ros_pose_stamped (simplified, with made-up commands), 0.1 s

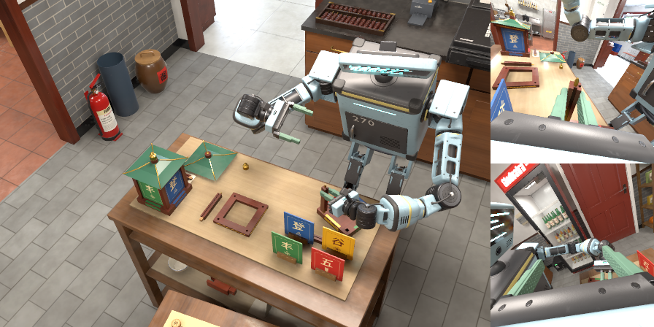R 476 -149 478, -10 98 -18, 96 5 -28, 110. L 485 -50 189, -38 -89 -25, -92 39 0, 19. Base. Camera 1603 400 1609, -56 -41 -72, -51 86 -9
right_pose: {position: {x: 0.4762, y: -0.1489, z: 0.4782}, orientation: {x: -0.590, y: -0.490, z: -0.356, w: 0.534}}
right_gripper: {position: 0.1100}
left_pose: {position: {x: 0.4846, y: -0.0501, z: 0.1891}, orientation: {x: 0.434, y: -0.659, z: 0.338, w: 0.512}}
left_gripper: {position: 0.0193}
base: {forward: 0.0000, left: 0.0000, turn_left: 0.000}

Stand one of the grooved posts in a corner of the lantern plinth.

right_pose: {position: {x: 0.4758, y: -0.1490, z: 0.4789}, orientation: {x: -0.590, y: -0.490, z: -0.356, w: 0.533}}
left_pose: {position: {x: 0.4627, y: -0.0591, z: 0.1827}, orientation: {x: 0.434, y: -0.659, z: 0.338, w: 0.513}}
left_gripper: {position: 0.0005}
